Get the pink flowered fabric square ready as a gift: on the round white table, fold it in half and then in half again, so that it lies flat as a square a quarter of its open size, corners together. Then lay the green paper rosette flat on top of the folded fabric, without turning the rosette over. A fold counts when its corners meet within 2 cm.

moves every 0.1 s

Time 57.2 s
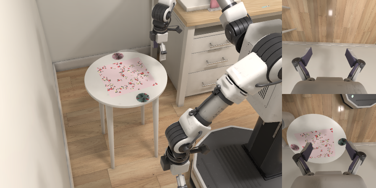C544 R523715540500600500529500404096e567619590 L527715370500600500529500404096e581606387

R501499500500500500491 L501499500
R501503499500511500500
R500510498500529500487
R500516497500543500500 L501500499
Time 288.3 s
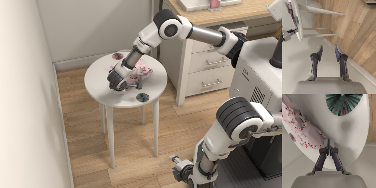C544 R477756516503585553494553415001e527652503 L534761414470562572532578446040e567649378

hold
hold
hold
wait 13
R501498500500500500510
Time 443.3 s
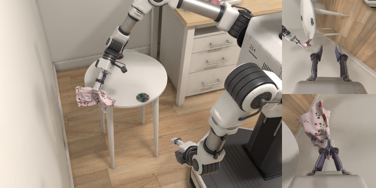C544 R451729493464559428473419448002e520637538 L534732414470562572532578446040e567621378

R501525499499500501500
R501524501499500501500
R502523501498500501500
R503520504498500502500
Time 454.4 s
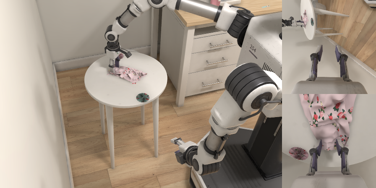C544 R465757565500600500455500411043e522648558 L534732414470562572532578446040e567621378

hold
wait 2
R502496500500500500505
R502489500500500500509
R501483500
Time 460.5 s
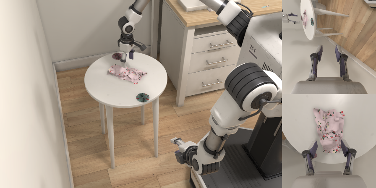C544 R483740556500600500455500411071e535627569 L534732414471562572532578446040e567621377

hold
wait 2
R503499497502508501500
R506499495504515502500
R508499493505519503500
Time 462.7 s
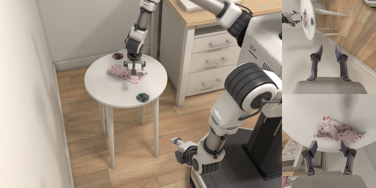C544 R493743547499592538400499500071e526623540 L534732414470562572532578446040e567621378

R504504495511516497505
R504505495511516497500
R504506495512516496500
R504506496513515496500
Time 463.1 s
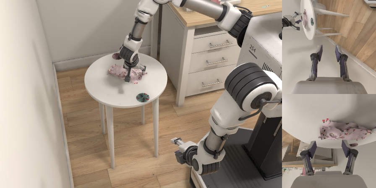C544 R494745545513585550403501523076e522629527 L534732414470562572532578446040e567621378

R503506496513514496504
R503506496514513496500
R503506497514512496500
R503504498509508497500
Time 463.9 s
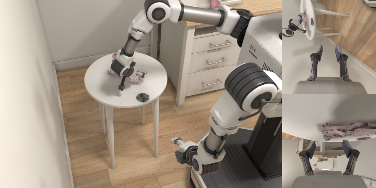C544 R495748543533570564411500546080e517643517 L534732414470562572532578446040e567621378

hold
hold
hold
R500499500
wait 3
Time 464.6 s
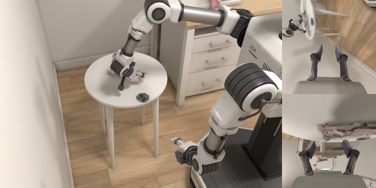C544 R495748543533570564411500546080e517643517 L534732414470562572532578446040e567621378

R498495504493500504493
R494490508486500507487
R492488510482500509500
R491490510482500510494
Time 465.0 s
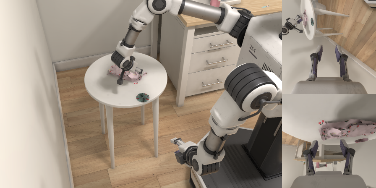C544 R492746545527581553411500546067e519635526 L534732414470562572531578446040e567621378

R491493510482500510500
R490495511482500509495
R490498511482500509500
R489500511481500510496
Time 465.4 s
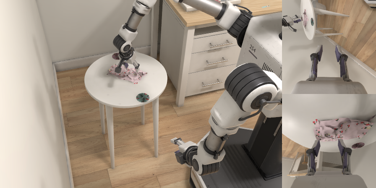C544 R488744549516594531411500546055e524628544 L534732414470562572532578446040e567621377

R489503511481500510500
R489507510482500509497
R490513509485500508500
R492518507487500507500
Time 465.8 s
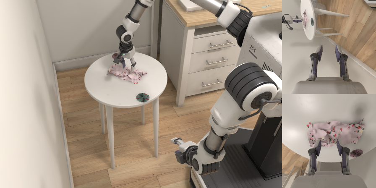C544 R484747553504600507411501546048e529630560 L534732414470562572531578446040e567621378

R495520505
R498520502497500502500
R501518499
R502515499500500501508
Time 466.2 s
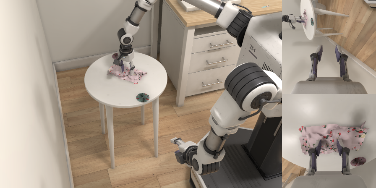C544 R482756555501600500411501546048e527637562 L534732414470562572532578446040e567621377

R501509499
R501504500500500500514
R501503500500500500500
R501503500500500500507
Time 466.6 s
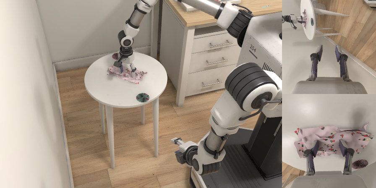C544 R482758555500600500411500546063e526638561 L535732414470562572531578446040e567621378

R502504500
R502503500500500500508
R502504500
R501503500500500500507
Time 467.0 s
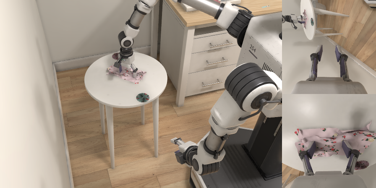C544 R482759555500600500411500545079e526639561 L534732414470562572532578446040e567621378

R501504500
R501503500500500500507
R502504500
R501503499
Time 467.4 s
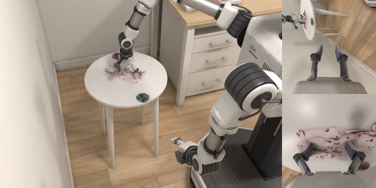C544 R482761555500600500411500545095e525640561 L534732414470562572532578446040e567621378

hold
hold
R502502500
hold
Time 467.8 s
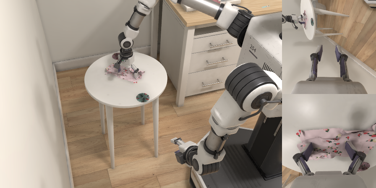C544 R482761555500600500411500545095e525640560 L534732414470562572531578446040e567621378

hold
R502495500
R502489500
R502483499
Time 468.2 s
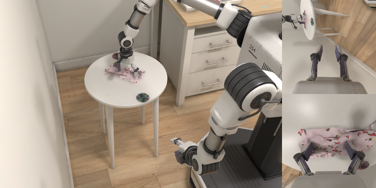C544 R482759555501600499411501545094e526639561 L534732414471562572532578446040e567621378

R502479499
R501476499
R501474500501500500500
R502472502503500499500
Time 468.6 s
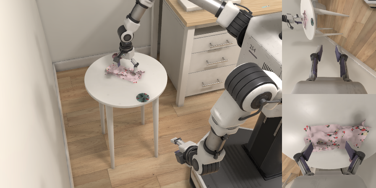C544 R482751555500600500411500545094e529633564 L534732414470562572532578446040e567621378

R503470505506500497500
R504470508510500495500
R504472509513500493500
R503482506510500495500
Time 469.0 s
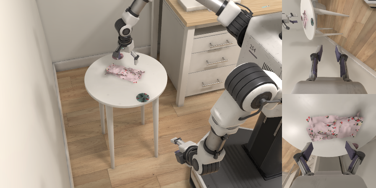C544 R483739558507599513411500545094e532627563 L534732414470562572532578446040e567621377

hold
R501498501
hold
hold
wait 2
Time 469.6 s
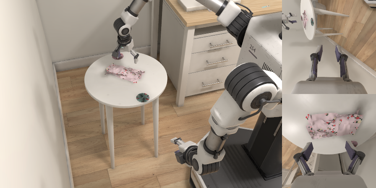C544 R483738558508599515411500545094e531626561 L534732414470562572532578446040e567621378

R502499499
hold
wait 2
R506499498497490500490
R512499496493479500481
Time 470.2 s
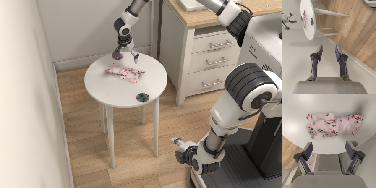C544 R484738558507599514409501542094e532626562 L534732414470562572532578446040e567621378

R515499495491473501500
R515499495491472502483
R515499495492472502500
R515500495494472501494
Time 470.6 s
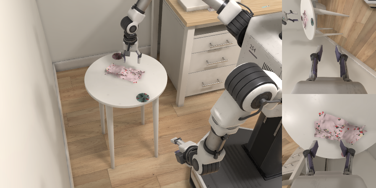C544 R489738556502600504400502505067e538625572 L534732414470562572532578446040e567621377

R514500495496472501500
R514501495497472501495
R515501495498471500500
R514502494499471500495
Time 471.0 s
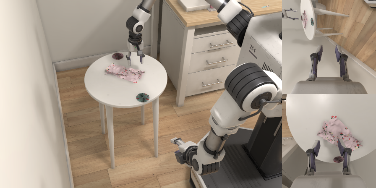C544 R494739554500600500406500466055e542625577 L534732414470562572532578446040e567621377

R513503494500471500500
R514504494500472500497
R514505494500472500500
R513506494500472500497
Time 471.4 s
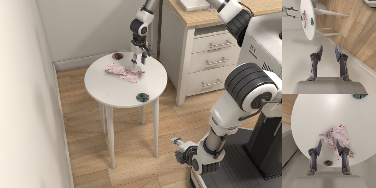C544 R498740552500600500423500436047e542626579 L534732414470562572532578446040e567621377

R513507494500471500500
R512506495500473500500
R509504496500483500500
R504501498500493500500
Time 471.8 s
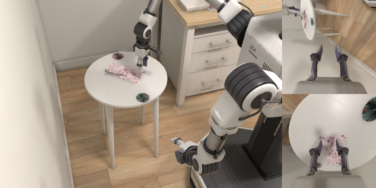C544 R503744550500600500453500412044e542626579 L534732414470562572532578446040e567621378

hold
R501498500
hold
R501503500
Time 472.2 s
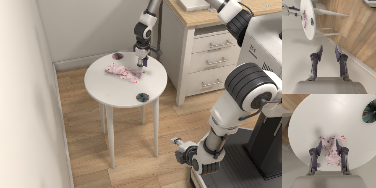C544 R503744550500600500454500411044e542626579 L534732414470562572532578446040e567621378

R502511500
R502517500
R501520501
R501519500
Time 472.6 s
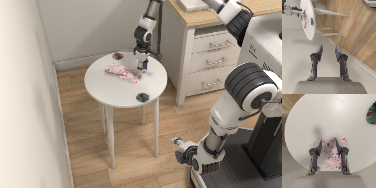C544 R503750550500600500454500411044e538629576 L534732414470562572532578446040e567621378

R501518500
R502516500
R501514500
R501509499500500500508
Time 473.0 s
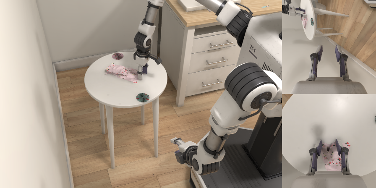C544 R503757550500600500454500411044e534633573 L534732414470562572532578446040e567621378

R500504497
R499504496500500500512
R499503495
R499503495500500500507
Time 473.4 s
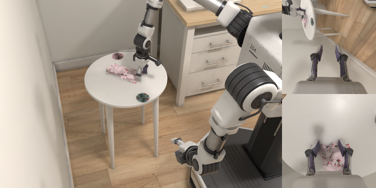C544 R502758549500600500454500411059e532633570 L534732414470562572532578446040e567621378

R499504495
R499503496500500500507
R499504495
R499503495499500500507
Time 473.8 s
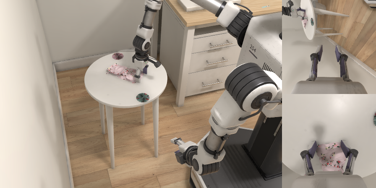C544 R502759547500600501454501411074e530633566 L534732414470562572532578446040e567621378

R500504495
R500503496500500500507
R500504495
R500503496
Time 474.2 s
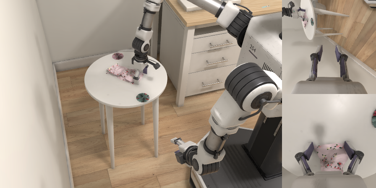C544 R501760545500600500454501411090e529634563 L534732414470562572532578446040e567621378

R500502498
hold
hold
hold
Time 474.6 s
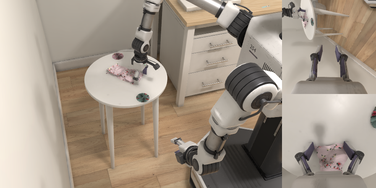C544 R500760545500600501454501411090e528634562 L534732414470562572531578446040e567621378

R502494500
R502486500
R501479500500500500503
R502476500
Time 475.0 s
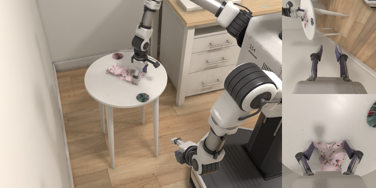C544 R500756545500600500454501411090e530631565 L534732414471562572532578446040e567621378

R501473500
R498472501
R489474505
R482479509500500500500
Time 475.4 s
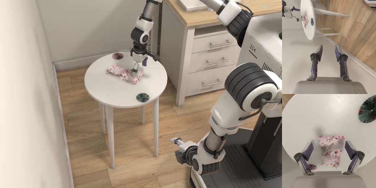C544 R500747545500600500454500411093e535626569 L534732414470562572531578446040e567621378

R486487507
R495495503
hold
hold
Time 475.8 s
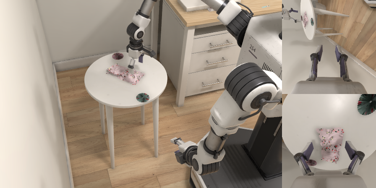C544 R495743548501600500454500411093e536625569 L534732414471562572532578446040e567621378

R502503487500500500460
R503507476500500500460
R503515473500500500460
R501520479500500501460
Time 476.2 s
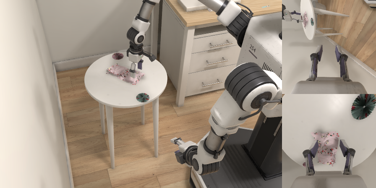C544 R495746541501600500454501411054e532624560 L534732414470562572532578446040e567621378

R501523488500500501475
R501522495
R502519499
R502516500499500500495
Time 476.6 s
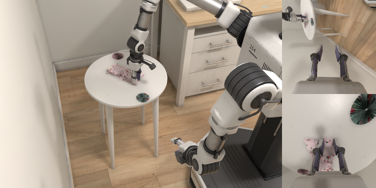C544 R495754538500600501454501411029e526630553 L534732414470563572532578446040e567621378

R502509501
R502503502500500500494
R503503503
R503503504500500500495
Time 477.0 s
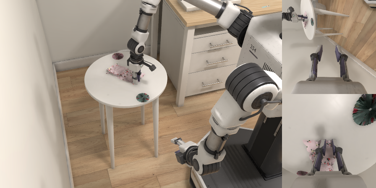C544 R495757538500600501454501411018e526631553 L535732413470562572531578446040e567621378

R503503504
R503503504
hold
hold
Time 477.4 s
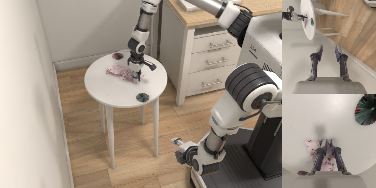C544 R496757539500600500454500411013e526631555 L535732413470562572531578446040e567621378

hold
hold
R502496501500500500503
R502489501500500500514
R501483501
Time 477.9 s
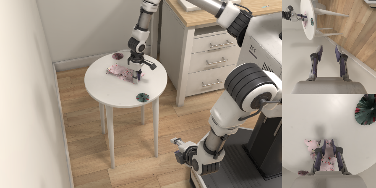C544 R496756540500600500454500411021e527630556 L534732414471562572532578446040e567621378

R500480501500500500540
R495479501500500500540
R490480502500500500531
R493487502
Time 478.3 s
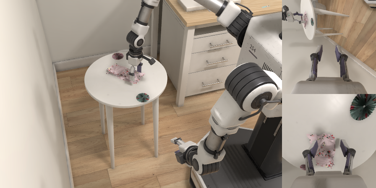C544 R493748540500600500454500411068e530626559 L534732414470562572532578446040e567621378

hold
R501498500
hold
hold
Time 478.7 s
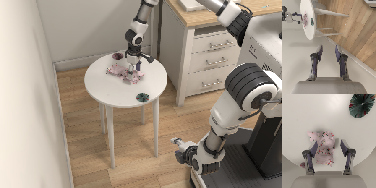C544 R493747541500600500454500411070e531625559 L534732414470562572532578446040e567621378

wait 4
R501499500
R501499501
hold
hold
hold
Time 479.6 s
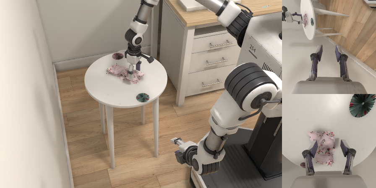C544 R492747541500600500454500411070e531625559 L534732414470562572532578446040e567621378

R499494503500489500494
R496489507500478500492
R494486509500472500500
R494488509500471500500
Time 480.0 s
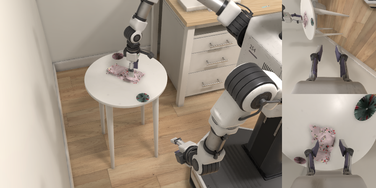C544 R491744543500600499476500403062e532624562 L534732414470562572532578446040e567621378

R493489509501471500500
R493492509501471500500
R493494508500472500500
R493495508500472500500
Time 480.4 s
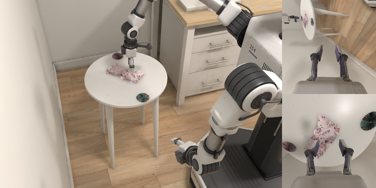C544 R488741547500600500516500401062e534624564 L534732414470562572532578446040e567621378

R493497508500472501500
R493498509501471501508
R493500508501471500500
R492500508500471500517
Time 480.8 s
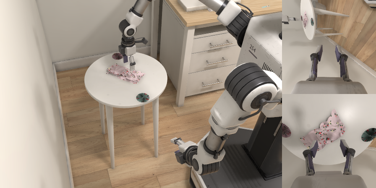C544 R484740550500600500552500415070e533625565 L534732414470562572532578446040e567621378

R492501507500471500500
R492501508500471501511
R491502508500472501500
R492502507500473500500
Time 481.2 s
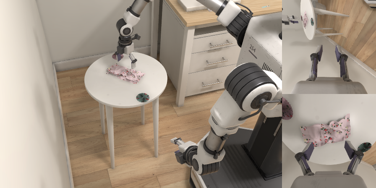C544 R481741554500600500581500441090e532628565 L534732414470562572532578446040e567621378

R495502504501483500500
R499500501
R501498500500499501500
hold
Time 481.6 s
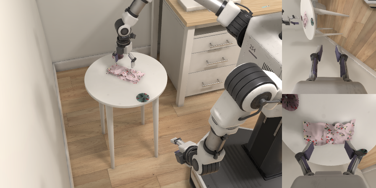C544 R479742555500600500589500454090e531629564 L534732414470562572532578446040e567621378

hold
hold
R504509500500500500460
R507520500500500500460
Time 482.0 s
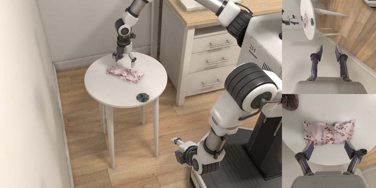C544 R479743555500600500589500454090e531629565 L534732414470562572532578446040e567621378

R506526500500500500460
R503524500501500500460
R501519499501500500479
R502516499
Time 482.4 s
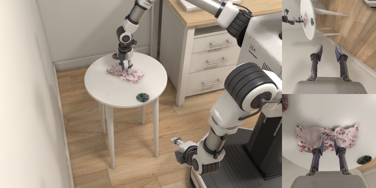C544 R481753555501600500589500454030e528635562 L534732414470562572532578446040e567621378

R502514499
R501511500
R501506500
R502504500500500501492
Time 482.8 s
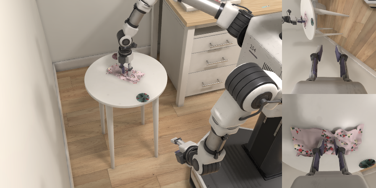C544 R481757555500600500589500454030e526638560 L535732414470562572531578446040e567621378

hold
hold
R501504500
R501504500500500500493
